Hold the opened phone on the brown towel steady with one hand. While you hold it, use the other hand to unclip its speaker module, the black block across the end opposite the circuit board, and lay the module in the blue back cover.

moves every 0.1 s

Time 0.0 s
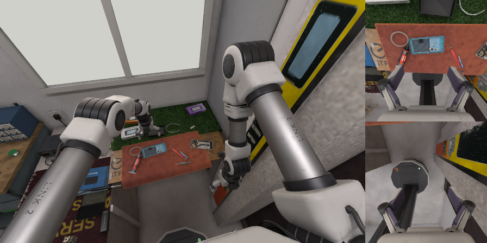C548 R547669304500600500597500523096e540542332 L454670374500600500597500523096e450567311

R500499499 L499499498
R500502499 L500502498
R499509499e499510500 L500509498e498515501
R499518499e498518500 L500517499e498523501
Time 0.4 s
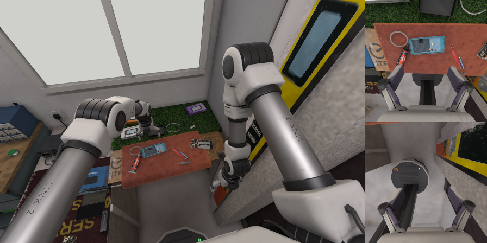C548 R547670304500600500597500523096e540541333 L454671374500600500597500523096e450567311

R499523499e499523500 L499522499e498528501
R500523499e500523500 L499523499e498528501
R500519499e500519499 L500520498e499525500
R500512498e501511498 L500512498e499518500
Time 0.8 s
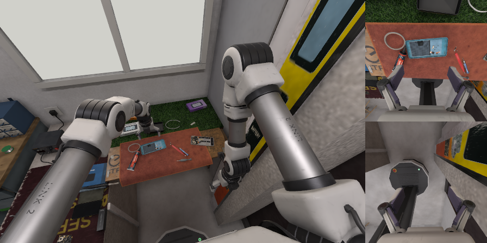C548 R547670304500600500597500523096e540542332 L454671374500600500597500523096e450567311

hold
hold
hold
hold
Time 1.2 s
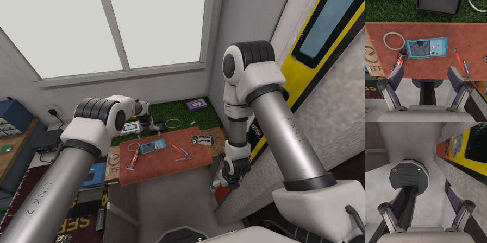C548 R547669304500600500597500523096e540542332 L454670374500600500597500523096e451567311

hold
R496505508500506500500
R493510517499512500500
R490515527498518500500
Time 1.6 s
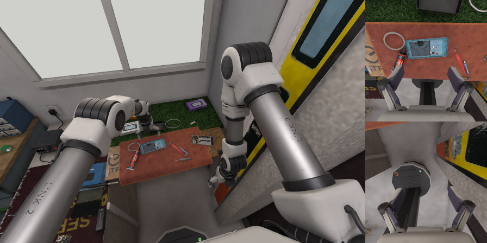C548 R545672309500600498599500512096e539542332 L454670374500600500597500523096e450567311

R489518534498522500496
R488518538498524499500
R488516540499524498497
R489513541499525497500
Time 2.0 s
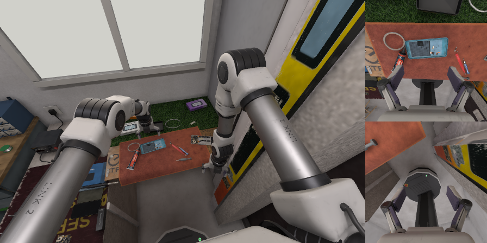C548 R541679323501600496598498481091e538546333 L454670374500600500597500523096e450567311

R488512544499526496500
R489511548500528495500
R490509551501529494496
R491506553503531492500
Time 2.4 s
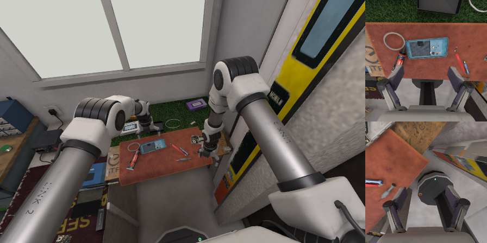C548 R537684346507599493579490440087e536552334 L454670374500600500597500523096e451567311

R491504552504531491500
R492501550505530491500
R493499547505529491497
R494498545507529491500
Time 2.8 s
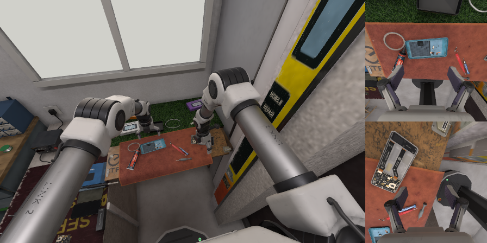C548 R534685365516598493549486414084e534560335 L454670374500600500597500523096e451567311

R494499543508529490500
R495501542510529490500
R496504538510528490500
R498510529509523492500
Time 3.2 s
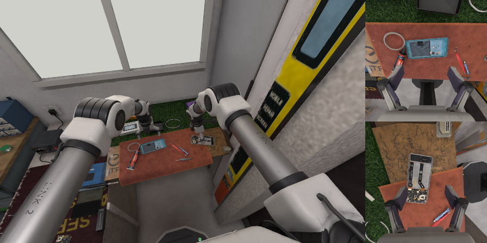C548 R532686385529596495503493400084e532573336 L454670374500600500597500523096e451567311

R499516519508517494500
R500519509506510496500
R500518501503505498500
R500512498
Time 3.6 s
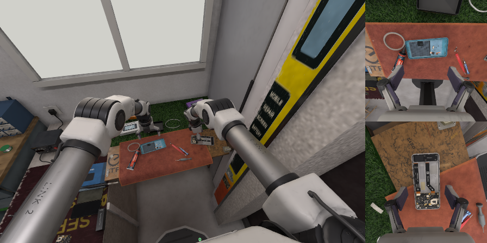C548 R532693389533594495489499401084e532587335 L454670373500600500597500523096e451567311

hold
hold
hold
hold
hold
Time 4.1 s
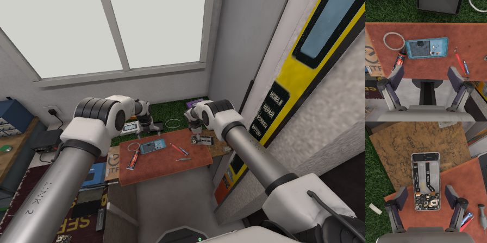C548 R532694389533594496489500401084e532588335 L454670374500600500597500523096e451567311

R500498497
R500498496
hold
R500498498
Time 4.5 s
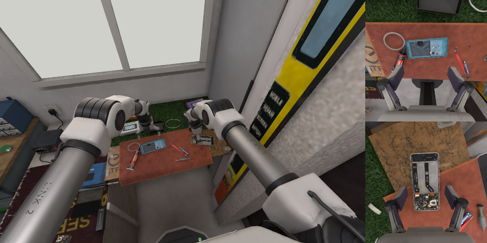C548 R532694388533594496489500401084e532588335 L454670374500600500597500523096e451567311

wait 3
R500500498
R500503498
R501505498501499500500
R501505498
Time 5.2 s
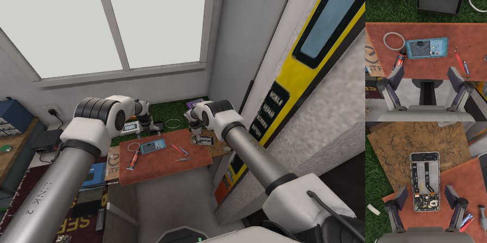C548 R532695388533594497490500401084e532589335 L454670374500600500597500523096e451567311

R500505498
R500504498
R500504498
R500504498
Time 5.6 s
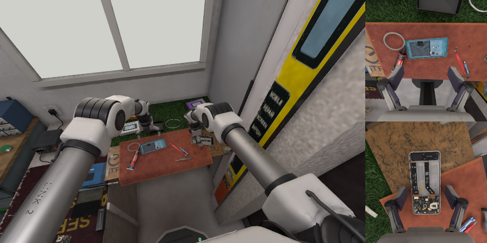C548 R532698388533594497490500400084e532591335 L454670374500600500597500523096e451567311

R500504498
R500502498
R500501499
R500501499
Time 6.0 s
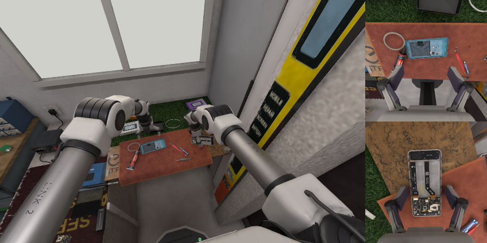C548 R532699388533595497490500400084e532594334 L454670374500600500597500523096e451567311

R500502498
R500498498
hold
R500499498
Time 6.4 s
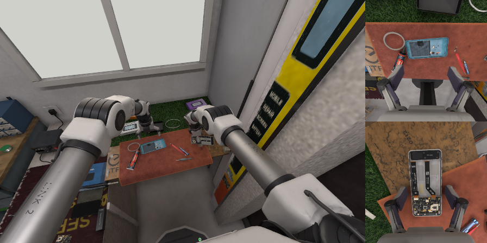C548 R532699388532595497490500400084e532594334 L454670374500600500597500523096e451567311

hold
hold
hold
R500496498500500500496
R500495498500500500490
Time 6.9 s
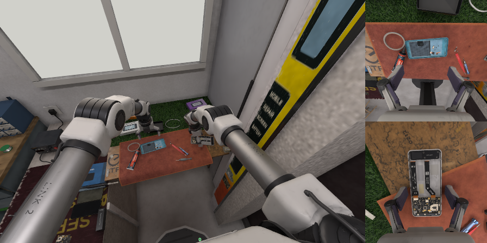C548 R532699388533595497490500400083e532594334 L454670374500600500597500523096e451567311

R500495498500500500490
R500497498500500500490
R501498498500500500490
R501499498500500500490
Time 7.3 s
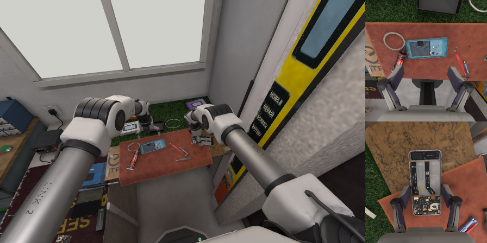C548 R532698388532595497490500400071e532593334 L454670374500600500597500523096e451567311

hold
hold
hold
R500493498 L498499497501505500497
R500487498500499500500 L496499495502512499491
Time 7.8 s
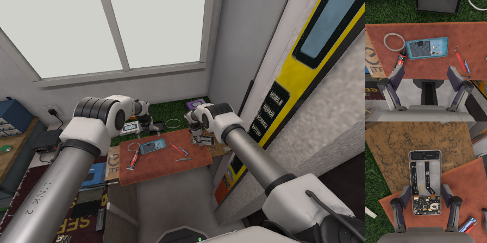C548 R532697388532595497490500400070e532592334 L454670373500600500598500518090e451566311

R498479499500497500500 L493499494502519498500
R493475501500492500500 L492499492503524498494
R483479505500480500500 L491499492504526498500
R474487509500467499500 L491500492504527498493
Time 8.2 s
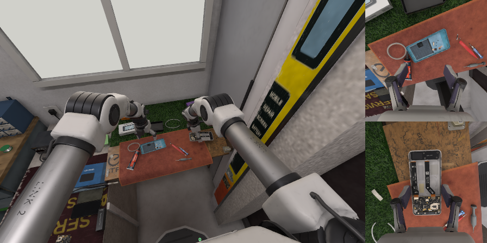C548 R527689390532595504511500401070e530582335 L450671371504600504599497483079e449562311

R470494510500460499500 L491500492503527498500
R469495511501459500500 L492499492503527498494
R470496507501459500500 L492499492503526498500
R470497503500459500500 L492500492503526499493
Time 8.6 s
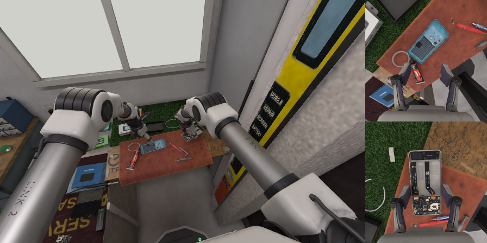C548 R515688394525594522566500425070e523579332 L447671368509599506585496447067e445559310

R470497500500459500500 L492500492503527499500
R471497499500459501500 L492499492503527498494
R472497495500459501500 L492499492503527498500
R473498492500460500500 L493500492503527498495
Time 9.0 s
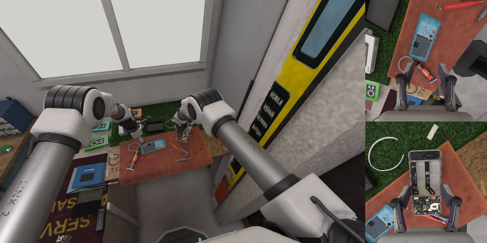C548 R502687394509594532597500475070e519575331 L444671365514599506558497418055e441557310

R475498490500462500500 L494501491503527498500
R477499489500464501500 L495501491502527497495
R481499488500468501500 L498501490501527497500
R484499487500472500500 L499502490501527497495
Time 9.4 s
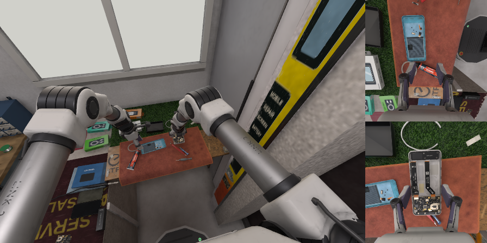C548 R494687390494594533598499520070e517572330 L442672362519598503527498404048e438557310

R486499488499476500500 L501502490500526497500
R487500488499478500500 L503502489499526497496
R487500488500478500500 L504503489499527497500
R488499487500478501500 L505504488499527497496
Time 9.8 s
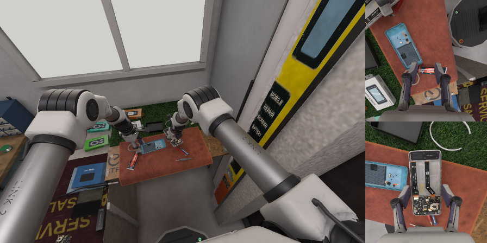C548 R487688385483595528584499555070e516571329 L443674358523597493483497401037e436560311

R488499485500476501500 L505504488498527497500
R487499483500474500500 L506503488498526497496
R485500478500471500500 L506504488498526497500
R483500473499466500500 L505504488498527496496
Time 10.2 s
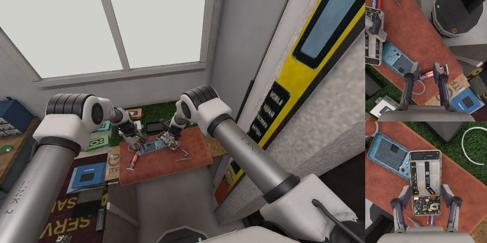C548 R481688378474595519557499582070e515570328 L445676353522596481447496415029e437563311

R481500468499462500500 L505504488498527496500
R481500465500460500500 L505503489499527497497
R481501460500458501500 L505504488499527497500
R482503459499459501500 L505504489498526497496
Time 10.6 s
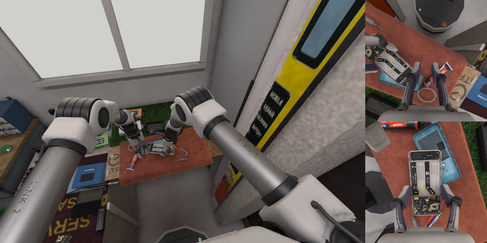C548 R473689363468595502503499600070e511570326 L447678349518594471418498442023e440567312

R486509464499466500500 L505505489498525497500
R490515473500475500500 L506507490499523497500
R495518485500486500500 L507512493499517498500
R499517494 L508517496499511499500
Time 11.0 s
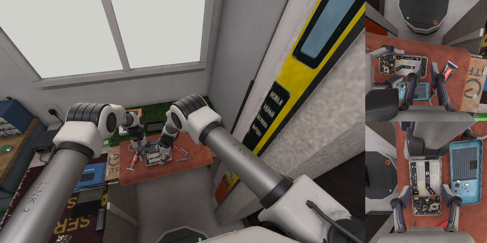C548 R469695355469595491472500596070e507575324 L450682346512593465405500469021e443571312

R501513498 L508522498500506500500
R501507499 L508524500
R501503498 L506520499500500500500
R501501498 L503514499
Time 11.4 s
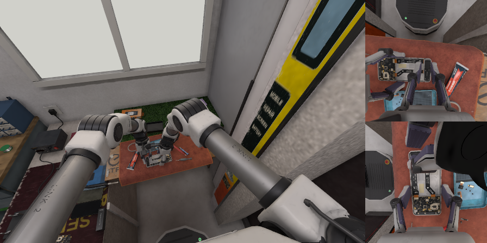C548 R469698354469595491472500596070e508579324 L452691346511593464404500472021e444582312

L500510499
L500507499
hold
hold
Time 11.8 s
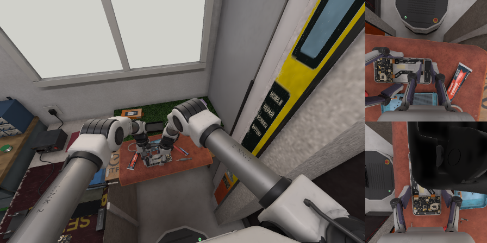C548 R469698355469595491472500596070e508580324 L452694347511593464404500472021e444586312

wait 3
L500499498
L501498497
hold
hold
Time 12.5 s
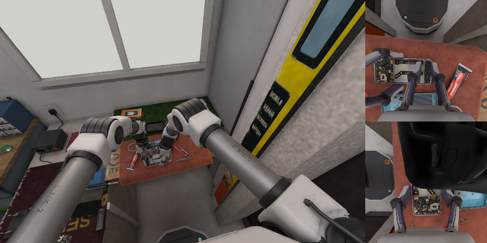C548 R469698355469595491472500596070e508580324 L452693346511593464404500472021e444585312

hold
R501502498 L499501500
R501503498 L498502500
L497503500
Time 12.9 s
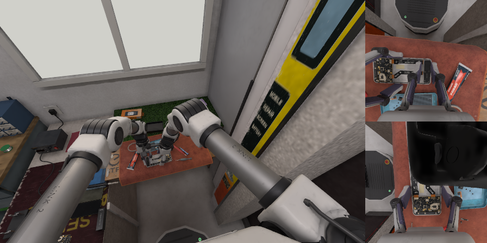C548 R469699355469595491472500596070e508580325 L452694347511593464404500472021e444586312

L498503500
L499503500
L500502500
L500502499
